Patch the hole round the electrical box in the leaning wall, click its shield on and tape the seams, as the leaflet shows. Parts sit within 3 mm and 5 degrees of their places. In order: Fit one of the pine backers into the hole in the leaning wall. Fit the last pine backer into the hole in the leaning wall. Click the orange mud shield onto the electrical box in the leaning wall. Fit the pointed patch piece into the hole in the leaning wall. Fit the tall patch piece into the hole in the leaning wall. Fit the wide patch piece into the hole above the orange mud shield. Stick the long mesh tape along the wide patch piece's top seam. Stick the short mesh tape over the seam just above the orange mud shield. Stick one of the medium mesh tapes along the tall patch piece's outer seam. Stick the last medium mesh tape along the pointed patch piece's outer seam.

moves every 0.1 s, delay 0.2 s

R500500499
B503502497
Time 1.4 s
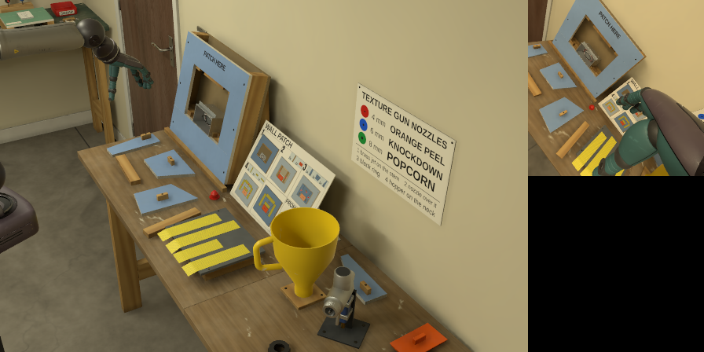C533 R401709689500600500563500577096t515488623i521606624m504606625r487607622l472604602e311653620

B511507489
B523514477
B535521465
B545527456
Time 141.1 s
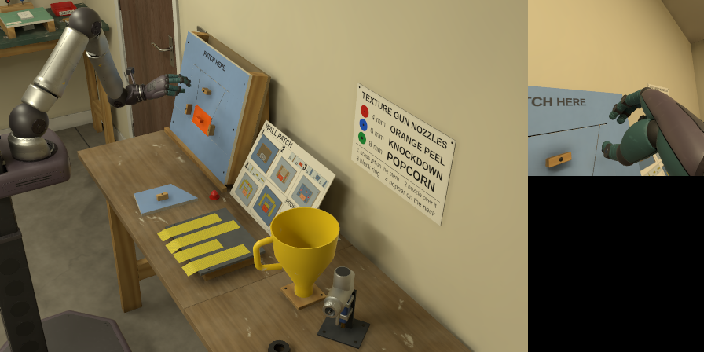C533 R430749785587534536549435443027t515526625i523568626m506568626r490540566l479539559e361676743

R498477431532511516500t500505498i500496499m500497499
R497480429532511516500t501513496i499492498m500492498r500500497l500501498
R497484427532511516500t500503499i500498499m500499499r500500499l500501500
R497487425532511517500t501507498i500497499m500497499r500500498l500500499
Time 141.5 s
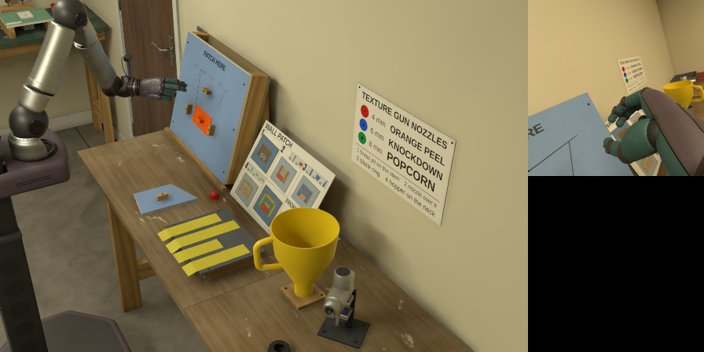C533 R429743766585536538550465421017t515532623i523563625m506565624r490540566l479539559e353663724

R497492423532511517500t500496502i501502501m500501501r500500501l500500501
R496496421532512517500t501505499i500498500m500496499r500500499l500500499
R495502420531512517500t499493502i500503501m500502501r500500502l500500501
R494507420531512517500i500503501
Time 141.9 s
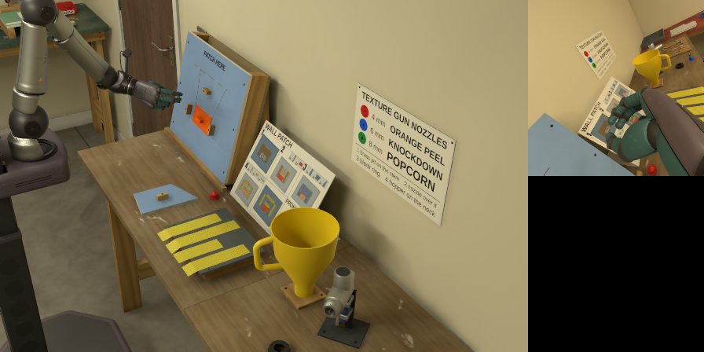C533 R429740738583537541541510409011t516536623i523562624m506562624r490540565l479539558e334654706

R494513421531512517500
R493519422531512517500
R493525423531512517500
R492531425531512517500
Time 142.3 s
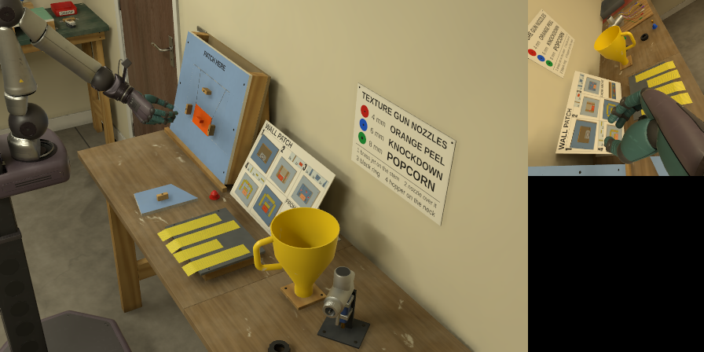C533 R427743716582537543526543413021t515529624i524565625m506565625r490540566l478539559e317653699

R492536428530511516500
R492541432529511516500
R492547435529511516500
R490553437530512517500e569506483
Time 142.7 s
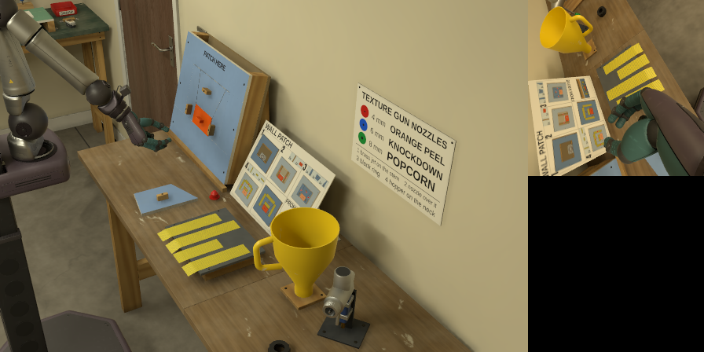C533 R424755689581537545503575434021t515529624i524565625m506565625r490540566l478539559e319653700

R490558439530512517500
R489562441530512516500
R489566446527511514500
R489569450523510512500
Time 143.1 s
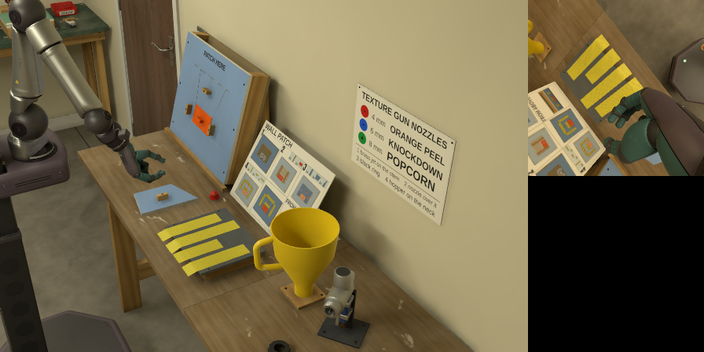C533 R421774670580536547480591464021t515529624i524565625m506565625r490540566l478539559e343656692

R490571456517507509500
R491572461511505505500
R493570469
R495566476501501499500
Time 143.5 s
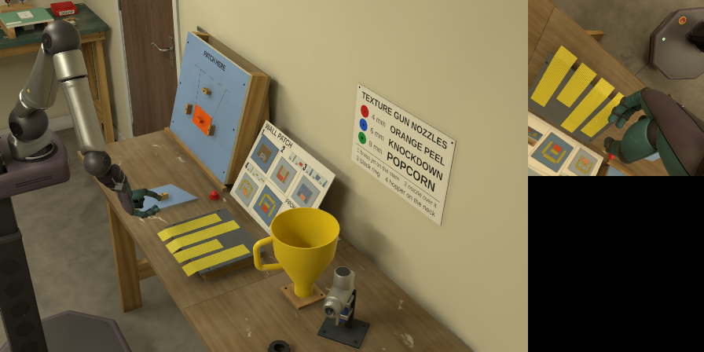C533 R418797655581535548469594484021t515529624i524565625m506565625r490540566l478539559e367670674

R498557484
R499547490498500499500
R501534495
R501522498
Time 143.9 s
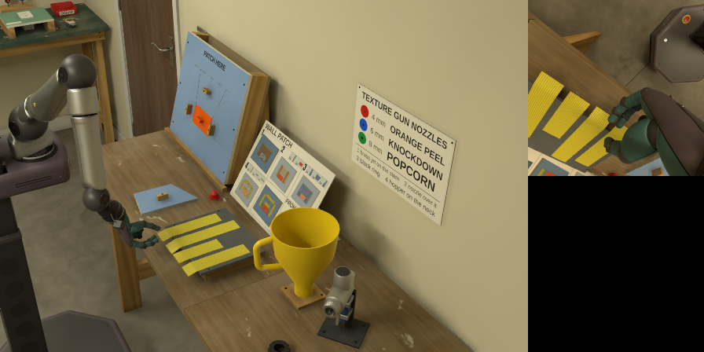C533 R418816649581534547470594484021t515529624i524565625m506565625r490540566l478539559e376687659

R501512500
hold
hold
hold
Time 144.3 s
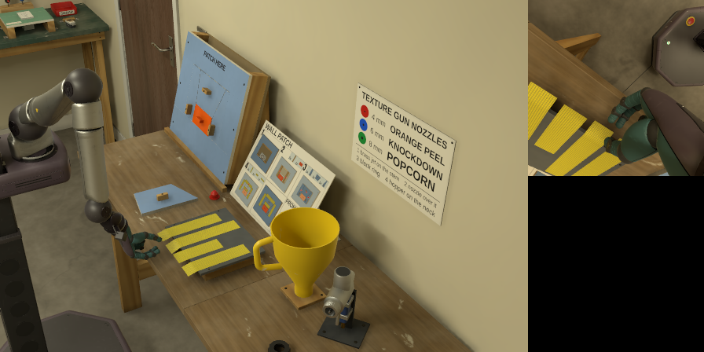C533 R418820649581534547470594483021t515529624i524565625m506565625r490540566l478539559e379691656

hold
hold
R499499501
R499499502
hold
R499500502
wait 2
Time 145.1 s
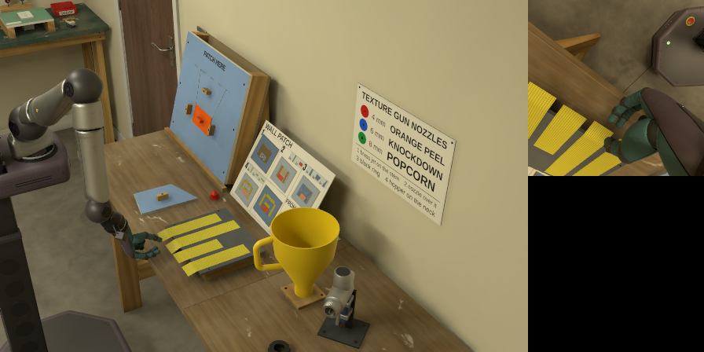C533 R418820650581534547470594483021t515529624i524565625m506565625r490540566l478539559e379691656

hold
R506505504500501499500
R513510508
R519514511
R521514512
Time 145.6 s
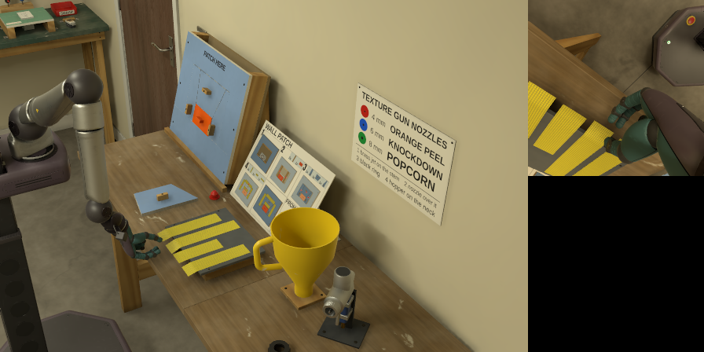C533 R420822650582534546470594483021t515529624i524565625m506565625r490540566l478539559e380693656

R518510510
R512507508
hold
hold
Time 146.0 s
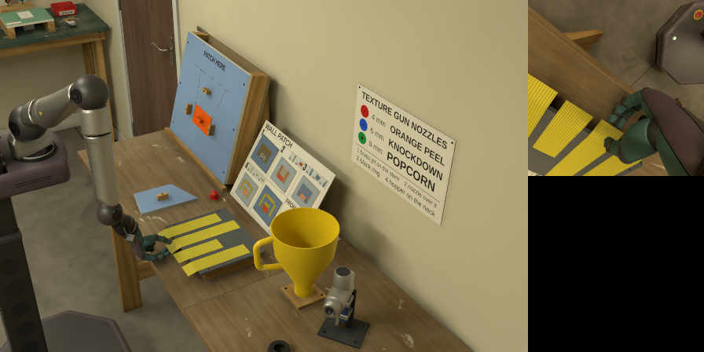C533 R426826654582534546471594483021t515529624i524565625m506565625r490540566l478539559e383696657

hold
Rt500505500i500495500m500496500
hold
Ri500495500
Rt500504500i500495500m500496500
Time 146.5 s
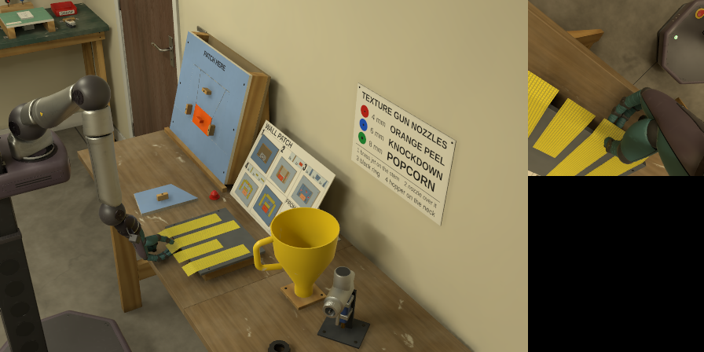C533 R427826654582534546471594483017t515531624i524563626m506563625r490540566l478539559e383697657

Rt500503500i500495500m500496500
Rt500503500i500495500m500496500
Rt500504500i500494500m500496500
Rt500504500i500494500m500496500
